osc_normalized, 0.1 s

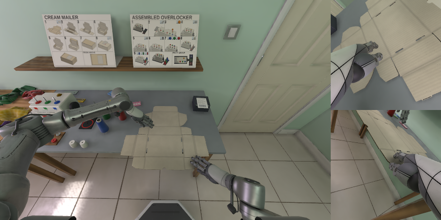R 305 -220 740, 8 7 -99, 77 63 10, 39, tips 30 105 101, 29 155 105, 4 166 110, -19 156 105. L 583 197 837, -4 33 -94, -6 94 33, 39, tips 30 -105 101, 29 -155 104, 5 -166 110, -19 -156 105. Base. Head 0 46. Camera 134 -1 1448, 69 0 -72, 0 -100 0

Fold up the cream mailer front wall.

[-0.127, 0.118, 0.002, 0.085, -0.103, 0.033, 0.24, 0.000, 0.000, 0.000, 0.000, 0.000, 0.000, 0.000, 0.000, 0.000, 0.000, 0.000, 0.000, 0.092, -0.093, -0.033, -0.043, 0.004, -0.194, 0.25, 0.000, 0.000, 0.000, 0.000, 0.000, 0.000, 0.000, 0.000, 0.000, 0.000, 0.000, 0.000, 0.000, 0.000, 0.000, 0.000, 0.000]
